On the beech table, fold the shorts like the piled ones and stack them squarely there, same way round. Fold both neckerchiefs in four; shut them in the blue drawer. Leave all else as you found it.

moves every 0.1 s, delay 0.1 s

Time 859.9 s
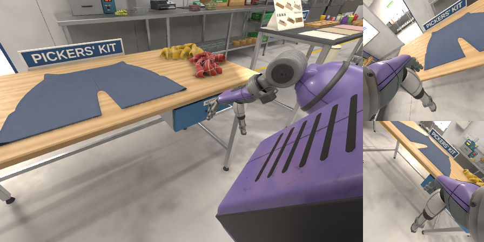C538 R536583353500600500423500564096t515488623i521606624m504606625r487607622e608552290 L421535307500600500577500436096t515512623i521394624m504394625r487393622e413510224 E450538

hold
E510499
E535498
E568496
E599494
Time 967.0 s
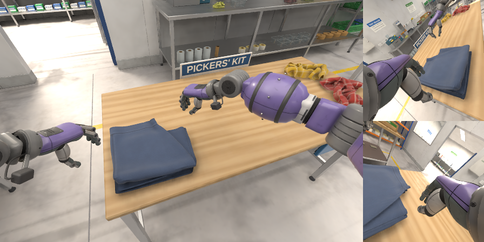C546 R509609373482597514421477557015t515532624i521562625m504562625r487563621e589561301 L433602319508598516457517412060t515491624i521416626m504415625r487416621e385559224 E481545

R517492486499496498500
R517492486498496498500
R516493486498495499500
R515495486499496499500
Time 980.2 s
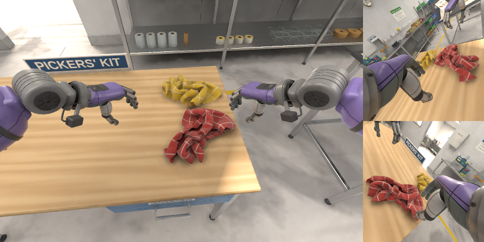C553 R549602337491599510438487577044t515517624i521576625m504576625r487577621e620547261 L458600335511598513437517425060t515491624i521416626m504415625r487416621e388557254 E495552

R480513481498512498500
R480515483497513498500
R479515484497513499500
R479516485498513499500
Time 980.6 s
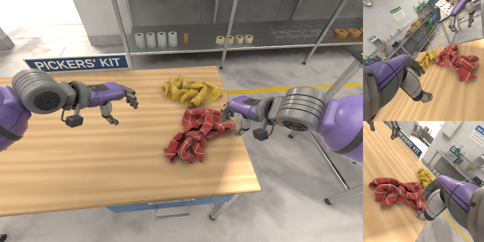C553 R539608328496600508455491589044t515517624i521577625m504576625r487577621e617555263 L458600335511598513437517425060t515491624i521416626m504415625r487416621e388557254 E495552

R480517486498512498500
R478520486498512499500
R477521488498512499500
R476525488498512499500
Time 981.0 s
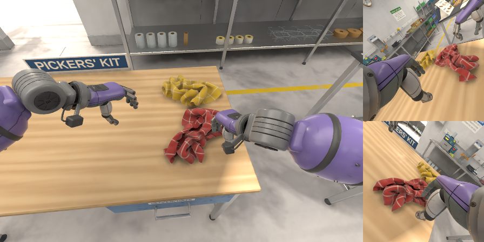C553 R531615322498600505471495596044t515517624i521577625m504576625r487577621e609567266 L458600335511598513437517425060t515491624i521416626m504415625r487416621e388557254 E495552

R477529488498511499500e472529504
R483532491498510500500
R490531495499509500500
R496529497
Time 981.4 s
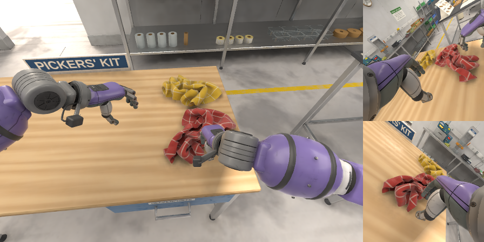C553 R522627317499600502487498599044t515517624i521577625m504576625r487577621e598579267 L458600335511598513437517425060t515491624i521416626m504415625r487416621e388557254 E495552

R499525499
R500520500
R500515500
R500508500
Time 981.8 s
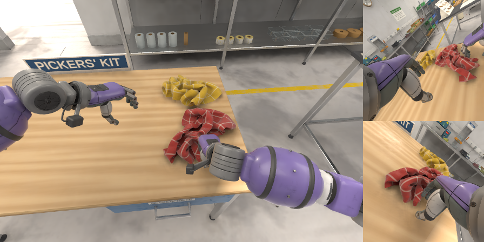C553 R521637316500600502492498600044t515517624i521577625m504576625r487577621e594584265 L458600335511598513437517425060t515491624i521416626m504415625r487416621e388557254 E495552

hold
R500500500
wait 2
R500501500
R500502500
R500503500
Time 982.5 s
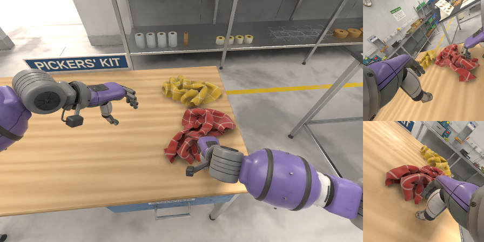C553 R521640316500600502492498600044t515517624i521576625m504576625r487577621e594584264 L458600335511598513437517425060t515491624i521416626m504415625r487416621e388557254 E495552

R500503500
R500503500
R500503500
R500503500
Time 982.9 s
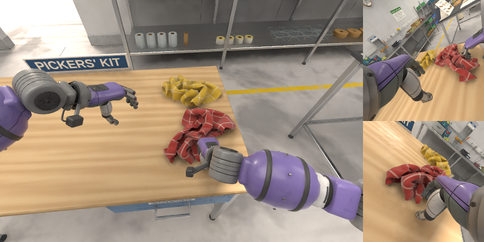C553 R521641316500600502492498600044t515517624i521576625m504576625r487577621e594585264 L458600335511598513437517425060t515491624i521416626m504415625r487416621e388557254 E495552

R500503500
R500503500
R500503500i500500501
hold
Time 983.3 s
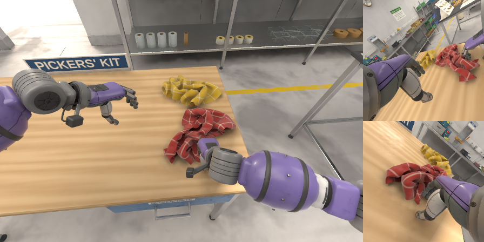C553 R521642316499600502492498600044t515517624i521576625m504576625r487577621e594585263 L458600335511598513437517425060t515491624i521416626m504415625r487416621e388557254 E495552

R500503500
hold
Rt501501500
Ri500502500
hold
Rt501502500
Ri501502500
R500503500499501499500t501503500i501498500m500497500r500497500
R499502500499505499500t501505500i500496500m500495500r500495500
R498502500499509500500m500495500r500495500
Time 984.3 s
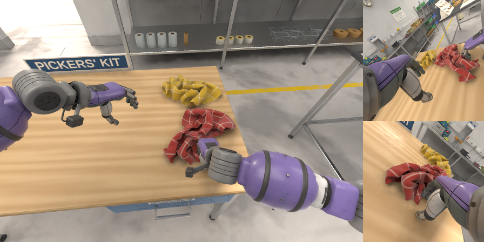C552 R521642317500600502493498600042t515518624i521575625m504575625r487575622e593585263 L458600335511598513437517425060t515491624i521416626m504415625r487416621e388557255 E495552

R497502500500511500500t500504500i500496500m500495500r500495500
R497502500500511499500t500504500i500495500m500495500r500495500
R498502500499511499500m500495500r500495500
R498502500499511500500t500504500i500495500m500495500r500495500
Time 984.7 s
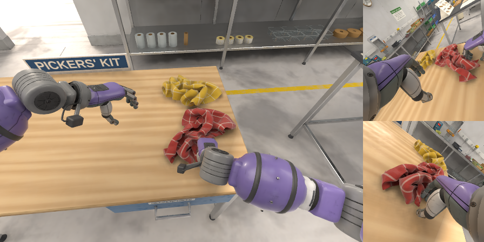C553 R520642317500600503506497600033t515523624i521571625m504569625r487570622e589588263 L458600335511598513437517425060t515491624i521416626m504415625r487416621e388557255 E495552

R499502500499507500500t500504500i500495500m500495500r500495500
Rt500504500i500495500m500495500r500495500
R501503500t500504500i500495500m500495500r500495500
Rt500504500i500495500m500495500r500495500
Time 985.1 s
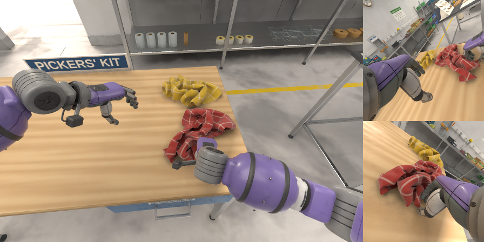C553 R519642317500600502516498599021t515528624i521566625m504562625r487562622e585591263 L458600335511598513437517425060t515491624i521416626m504415625r487416621e388557254 E495552

R501503500t500504500i500495500m500495500r500495500
R501503500t500504500i500494500m500495500r500495500
R501503500t500504500i500494500m500494500r500495500
Rt500505500i500494500m500494500r500495500
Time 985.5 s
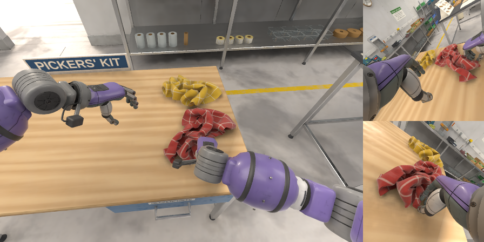C553 R519642318500600502516498599011t515532624i521561626m504555626r487556622e585591263 L458600335511598513437517425060t515491624i521416626m504415625r487416621e388557254 E495552

R500503500t500505500i500493500m500494500r500495500
Rt500505500i500493500m500494500r500495500
Rt500505500i500493499r500495500
Rt500505500i500492498
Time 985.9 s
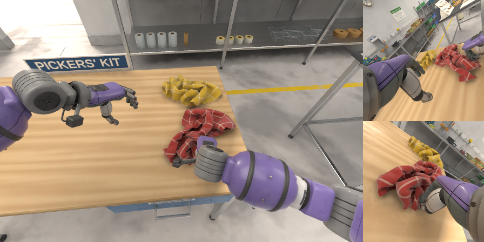C553 R519642318500600502516498599000t516538624i521554626m504548626r487550622e585590263 L458600335511598513437517425060t515491624i521416626m504415625r487416621e388557254 E495552

R501503499t499505500
Rt500506500
Rt500507499
R500503499t501509497i499495498m501497498
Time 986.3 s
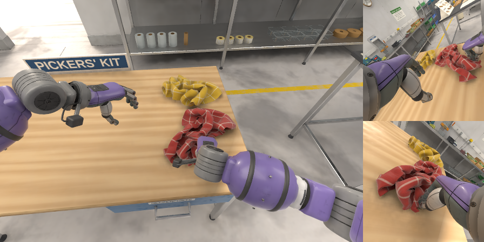C553 R519642318500600502516498599000t515541626i522550626m504547626r487547622e585590263 L458600335511598513437517425060t515491624i521416626m504415625r487416621e388557254 E495552

Rt502524489i498486494m501493496
Rt505536480i497478489m501489493
R501503499t506539476i497475487m501488492
hold
Rt506536478
hold
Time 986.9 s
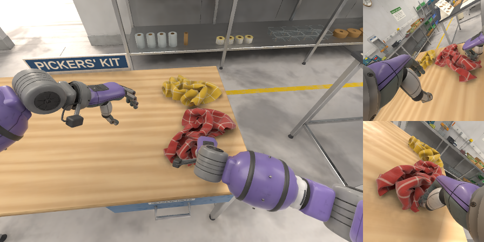C553 R519642318500600502516498599000t514547623i521549625m504547625r487547622e585590263 L458600335511598513437517425060t515491624i521416626m504415625r487416621e388557254 E495552

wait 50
R501501499t506531481i497479489m501490494r500502500
R501499498500499499500t503510494i499496497m500505498r499512501
R501496498500498499500t502483501i500518501m499523501r499522501
R500493499500497500500t502472502i500527500m500525501r500523501
R500490499500496500500t501470503i501522500m500522501r501514499
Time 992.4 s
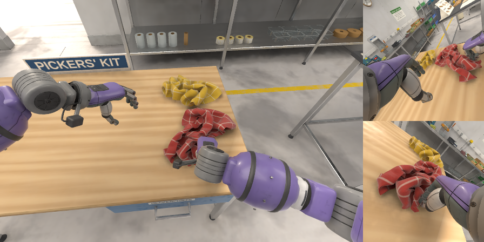C553 R519641318501600502515498599000t514545622i522554625m503554625r486559623e586590263 L458600335511598513437517425060t515491624i521416626m504415625r487416621e388557254 E495552

R501490499500496500500t500482500i499513499m501512499r501510499
R501491499500496500500t500493500r501506499
R500491498499495500500i499502500
R500493498499495500500
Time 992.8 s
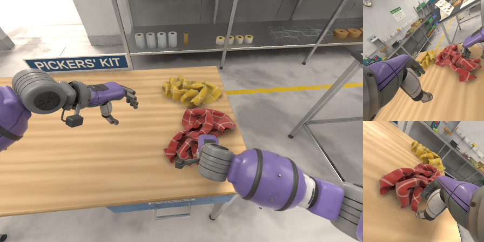C553 R520637317500600502509498600045t515517624i521577625m504577625r487576622e588589264 L458600335511598513437517425060t515491624i521416626m504415625r487416621e388557254 E495552

R500495498500495500500
R499496497500495500500
R498496497500495500500
R497497497500495500500
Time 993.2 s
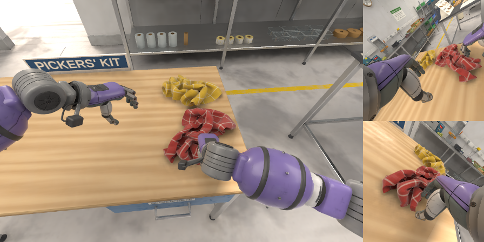C553 R519635316500600502502498600046t515516625i521577625m504578625r488578622e590587264 L458600335511598513437517425060t515491624i521416626m504415625r487416621e388557254 E495552

R497497497500496500500
R497497497500496500500
R497498497500495500500
R497499498500495500500
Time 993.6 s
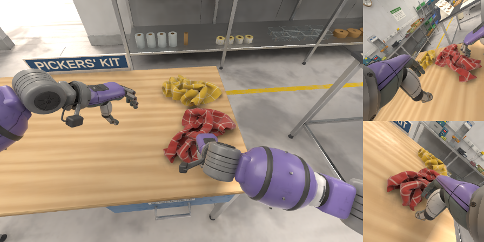C553 R518633315500600502495498600046t515516625i521577625m504578625r488578622e591586264 L458600335511598513437517425060t515491624i521416626m504415625r487416621e388557254 E495552

R497500498500495500500
R496504499500496500500
R496508500500496500500
R497511500
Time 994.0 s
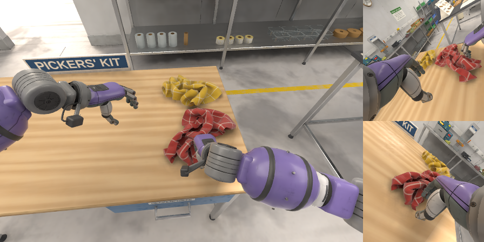C553 R517634314500600502488498599046t515516625i521577625m504578625r488578622e592586264 L458600335511598513437517425060t515491624i521416626m504415625r487416621e388557254 E495552

R499512500500498500500
R500511500e500500501
R500510500
R500507500
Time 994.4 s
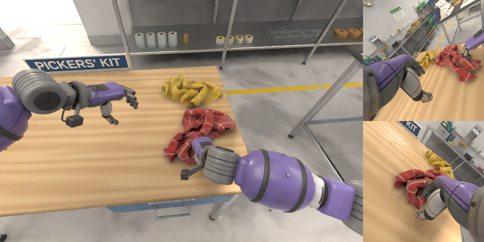C553 R516638314500600502485498599046t515516625i521577625m504578625r488578622e592586264 L458600335511598513437517425060t515491624i521416626m504415625r487416621e388557254 E495552

R499505500
R500503500
hold
hold
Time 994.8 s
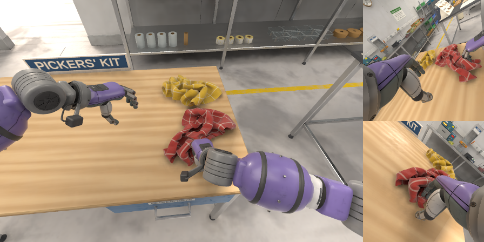C553 R516640314500600502485498599046t515516625i521577625m504578625r488578622e591586264 L458600335511598513437517425060t515491624i521416626m504415625r487416621e388556254 E495552

R500500500
hold
R500501500
R500502500
R500503500
R500504500
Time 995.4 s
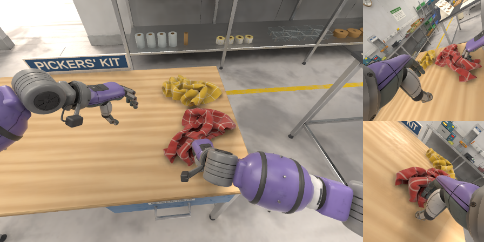C553 R516641314500600502485498599046t515516625i521577625m504578625r488578622e591586264 L458600335511598513437517425060t515491624i521416626m504415625r487416621e388557254 E495552

R500504500
hold
Rm500500501
R500503499
hold
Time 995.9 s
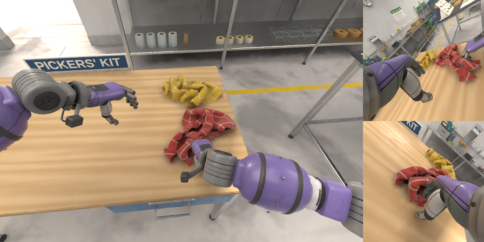C553 R516642314500600503485498599046t515516625i521577625m504578625r488578622e591587263 L458600335511598513437517425060t515491624i521416626m504415625r487416621e388557254 E495552

hold
hold
Rm500499500
Ri501500500
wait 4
Rt500502500i500499500m500498500r500498500
R500502500t500506500i499495500m500495500r500495500
Rm500495500
R500502501t500505500i500495500m500495500r500495500
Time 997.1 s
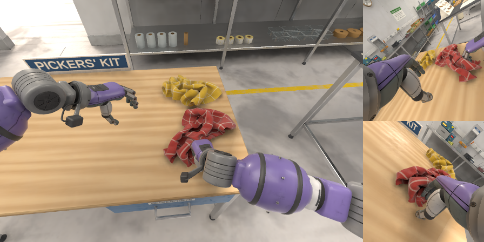C553 R516642315500600503485497599043t515518625i521576625m504576625r488576622e591587263 L458600335511598513437517425060t515491624i521416626m504415625r487416621e388557254 E495552

Rt500505500i500495500m500495500r500495500
R501502501t500505500m500495500r500495500
Rt500505500i500495500m500495500r500495500
R500502501t500505500i500495500m500495500r500495500
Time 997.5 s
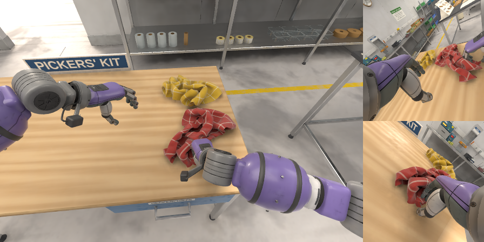C553 R516642315500600503485498599029t515526625i521570625m504569626r488568622e591587264 L458600335511598513437517425060t515491624i521416626m504415625r487416621e388557254 E495552

R500503501t500505500m500494500r500495500
Rt500505500i500495500m500494500r500495500
R500502500t500506500i500495500m500494500r500495500
R500503500t500506500i500496500m500494500r500495500
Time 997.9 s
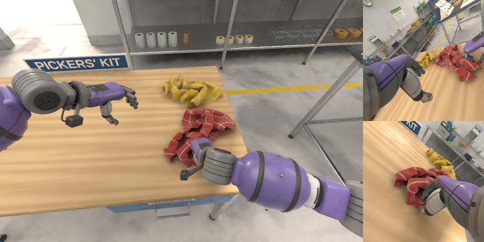C553 R516642316500600503485497599017t515532625i521564625m504563626r488562622e591587264 L458600335511598513437517425060t515491624i521416626m504415625r487416621e388557254 E495552

R500503501t500506500i500495500m500494500r500495500
Rt500506499i500496500m500494499r500495500
R501503500t500506499i500496500m500494499r500495500
R501503501t500506500i500496500m500495500r500495500
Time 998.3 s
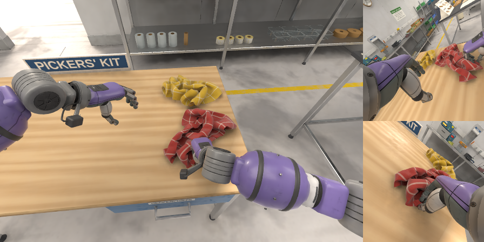C553 R515642316500600502485498599004t515538625i521558625m504556625r488556622e590587264 L458600335511598513437517425060t515491624i521416626m504415625r487416621e388557254 E495552

Ri500496500m500495500r500495500
Rt499506499i500496500m500495500r500495500
R501503500t500502499i500495500m500499500r500495500
Ri500494500
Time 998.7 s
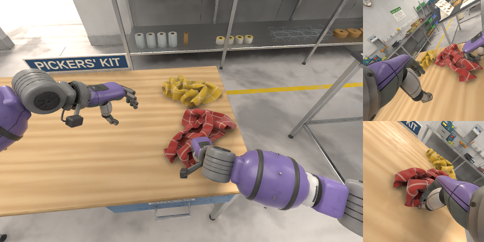C553 R515642317500600502485498599000t515540626i521556626m504553626r488550622e590587265 L458600335511598513437517425060t515491624i521416626m504415625r487416621e388557254 E495552

R501503499i500493499
Rt501515495i500492497m500496498
Rt503531487i499484492m501491496
Rt505543476i498477487m501488493
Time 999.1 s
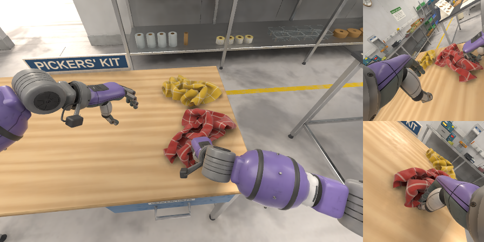C553 R516642317500600502485498599000t516539625i522553626m504551625r488547622e590587265 L458600335511598513437517425060t515491624i521416626m504415625r487416621e388557254 E495552

Rt504542476i496475487m501489494
Ri495475487
hold
R501503500
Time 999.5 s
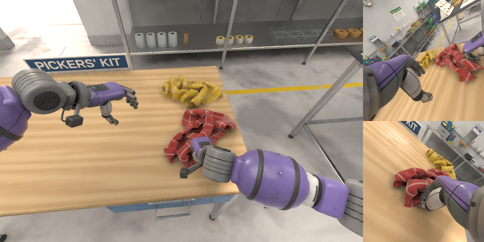C553 R515641317500600502485498599000t517542625i522555626m505549624r488547622e590587265 L458600335511598513437517425060t515491624i521416626m504415625r487416621e388557254 E495552

hold
R501497501500500500500
R502489502501500500500
R502481504502499501500
R502475506503499501500
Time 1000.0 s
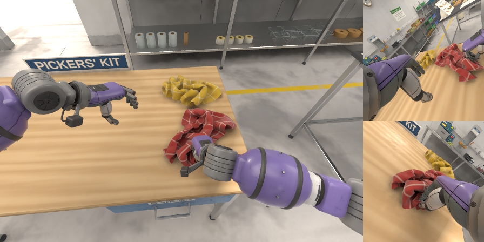C553 R516638317500600503485497599000t517542625i522555626m506549624r488547622e591586265 L458600335511598513437517425060t515491624i521416626m504415625r487416621e388557254 E495552

R501473508504498501500
R500473509505496501500
R500477509505496501500
R499481508505496501500e505491507
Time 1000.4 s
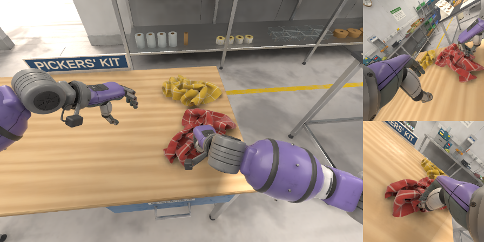C553 R516627321498600509481490598000t517542625i522555626m506549624r488547622e594583266 L458600335511598513437517425060t515491624i521416626m504415625r487416621e388556254 E495552

R499488505
hold
hold
hold
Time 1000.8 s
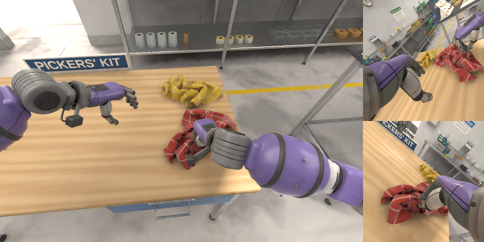C553 R516623323497599513478487597000t517542625i522555626m506549624r488547622e595581268 L458600335511598513437517425060t515491624i521416626m504415625r487416621e388556254 E495552

hold
R499495503501500500500
R497489506502499500500
R496483508503498501500
R496480509504498501500
R496475511504497501500
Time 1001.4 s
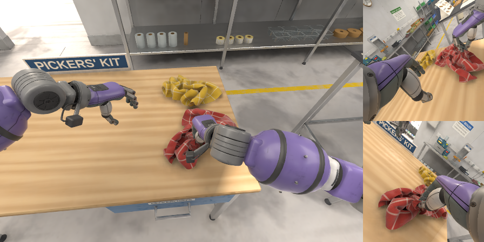C553 R515619325496599515477484596000t517542625i522555626m506549624r488547622e595580270 L458600335511598513437517425060t515491624i521416626m504415625r487416621e388556254 E495552

R494471513505497501500
R494466515506497502500
R493463515506496502500e500487514
R494459516507496502500e500484516
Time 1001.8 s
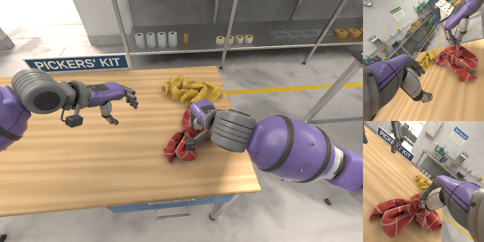C553 R513607330494597522474477594000t517542625i522555626m506549624r488547622e594577274 L458600335511598513437517425060t515491624i521416626m504416625r487416621e388556254 E495552

R494457516507496502500
R494457514507495503500
R494457512508495503500
R494458511509496504500
